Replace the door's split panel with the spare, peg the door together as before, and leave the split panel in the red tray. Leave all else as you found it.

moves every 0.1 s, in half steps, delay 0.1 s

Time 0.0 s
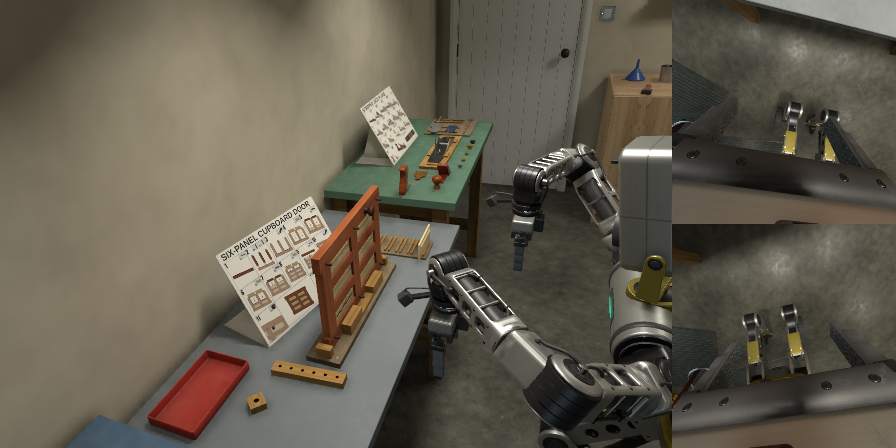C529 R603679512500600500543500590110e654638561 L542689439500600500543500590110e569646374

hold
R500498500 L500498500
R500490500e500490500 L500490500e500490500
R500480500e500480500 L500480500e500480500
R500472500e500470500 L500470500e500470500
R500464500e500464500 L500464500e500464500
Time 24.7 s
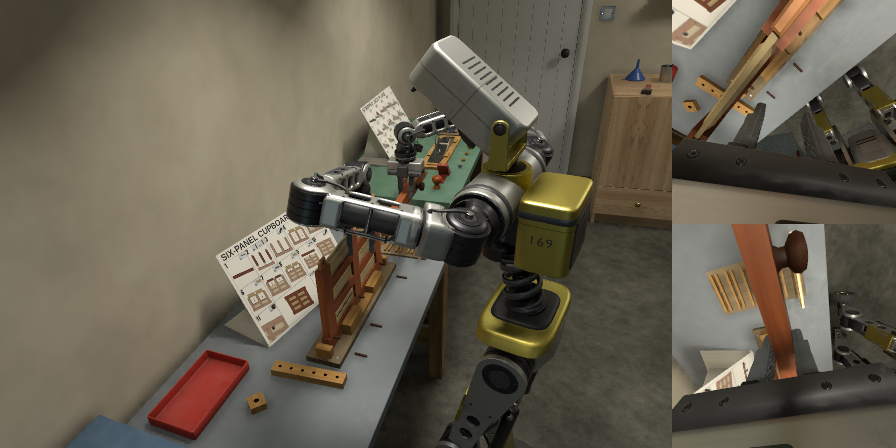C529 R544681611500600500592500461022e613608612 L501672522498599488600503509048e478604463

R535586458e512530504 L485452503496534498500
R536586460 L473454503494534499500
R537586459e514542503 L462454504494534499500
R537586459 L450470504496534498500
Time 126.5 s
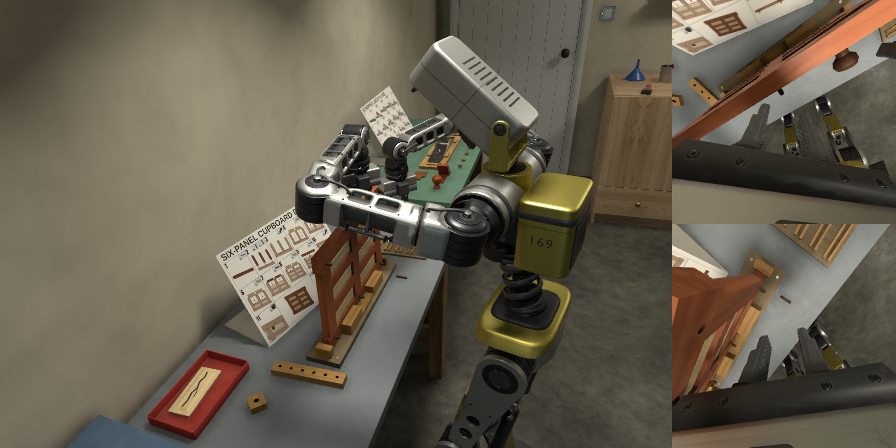C529 R533681581500600500592500540035e597612611 L503654541500600500594500533036e480607473

R509572499500466500500 L487490502500536500500
R508572497500466500500 L484492501500536500500
R508574497500464500500 L482494505500534500500
R507574500500464500497 L482498505500534500503e501496502
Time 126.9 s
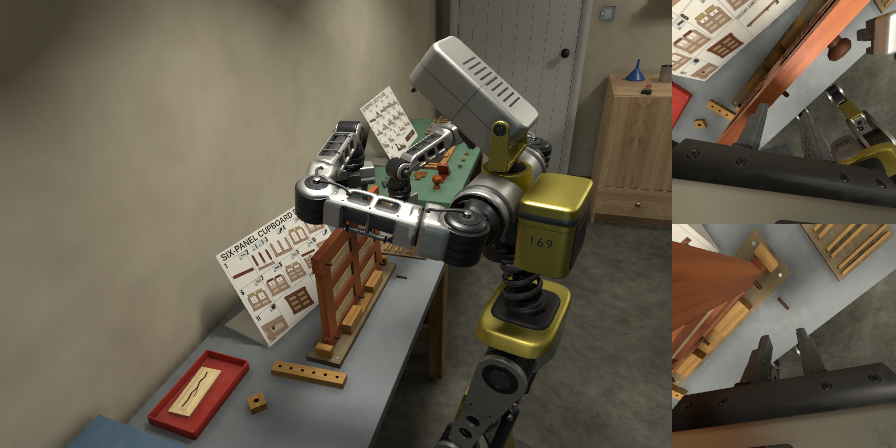C529 R534697580500600500578499563032e596620612 L499652542500600500600500507040e480608473

R507572500500466500500 L482500502500536500500
R506566498499466503500 L482502502500536500500
R506558498499464503500 L485504503500534500500
R507556500500468500500 L489510502500534500500
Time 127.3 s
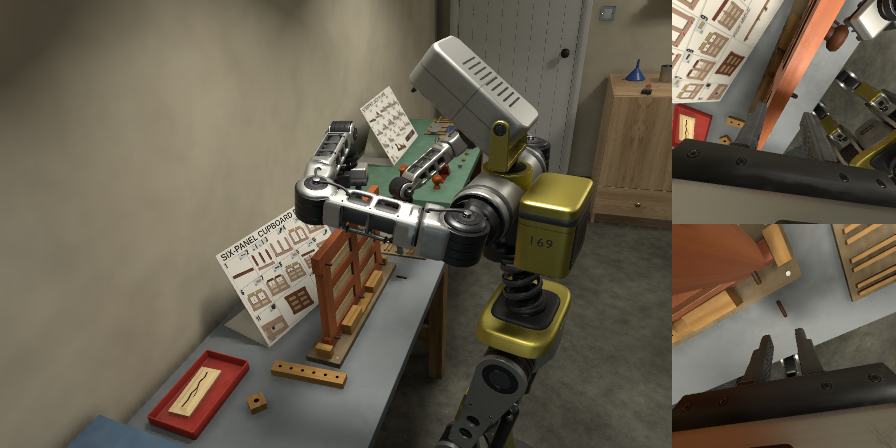C529 R536712580500600500558500581029e594627611 L495652542501600500598499480043e480608473

R507564500500474500500e483526492 L491520501501532502500
R504564499500480500497 L493532500501524502500
R502558499500486500497 L497540499
R502542499500492500500 L498542501
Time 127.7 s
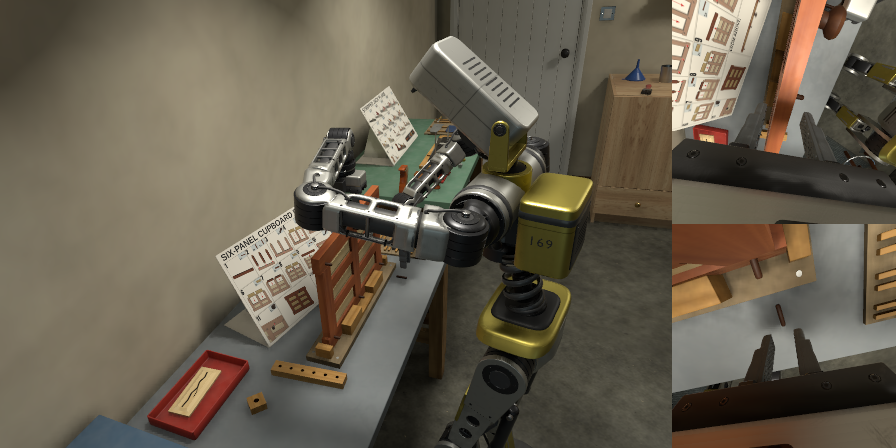C529 R537726580500600500542500591026e592632610 L494657542500600500592500461043e479611472

R500520500 L500536500
L500528500500500500500
R500498500 L500520500
L500512500
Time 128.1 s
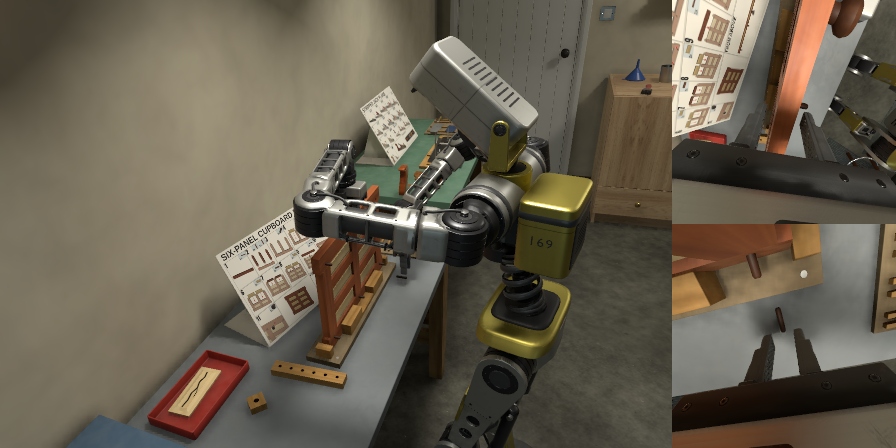C529 R537730580500600500540500592026e590635609 L493664543500600500592500460043e479615472

hold
L500500500
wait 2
R497522499500502500500
R496540498500504500494
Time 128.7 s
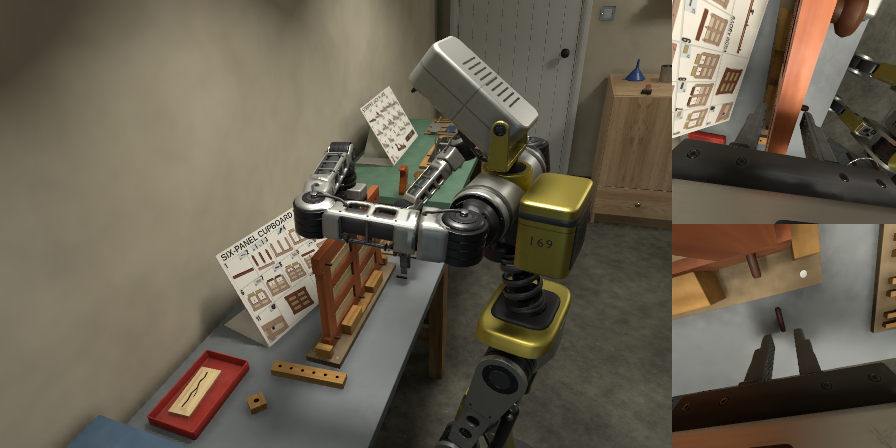C529 R537730580500600500540500592026e590635609 L494665543500600500592500460043e479616472

R499540498
R500526500
R500514500
hold
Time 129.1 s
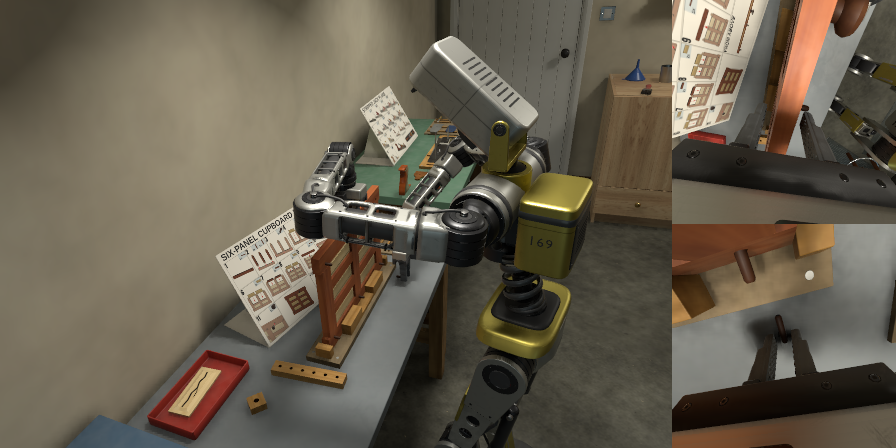C529 R537737580500600500542500591020e588640607 L494665543500600500592500461043e479616472

hold
R502500499500500500480
hold
R500500500
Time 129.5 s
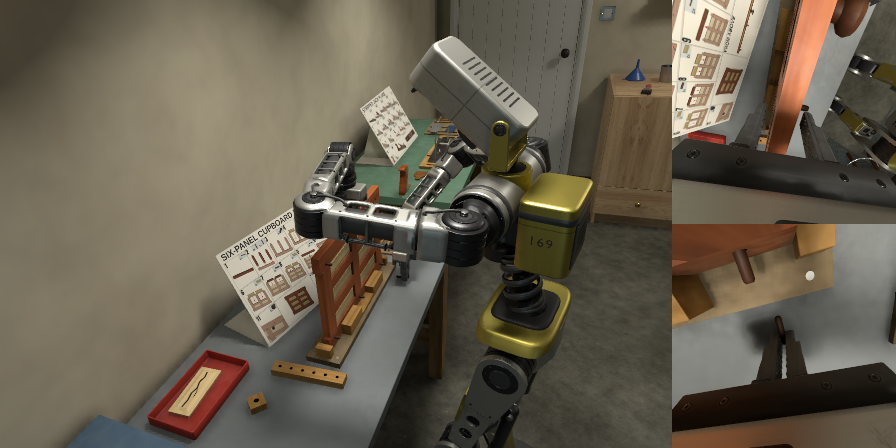C529 R537738580500600500542500591007e588640607 L494665543500600500592500461043e479616472

hold
R500498500 L500500500500500500486
R500488500
R500474500 L500500500500500500482
R497452502
R494432502 L500500500500500500479
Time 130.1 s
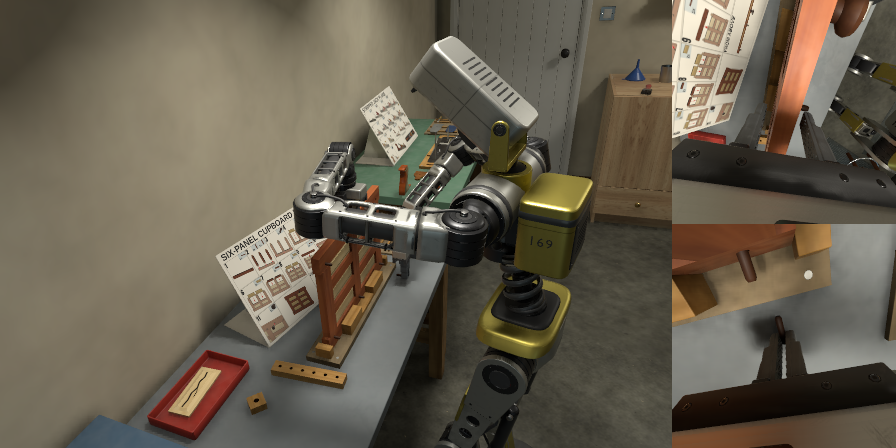C529 R537735580500600500542500591007e589639608 L494665543500600500592500461043e479616472

R492414503
R492406503500498500500 L500500500500500500488
R489402505e513446508
R486402504e506444506 L500500500500500500494
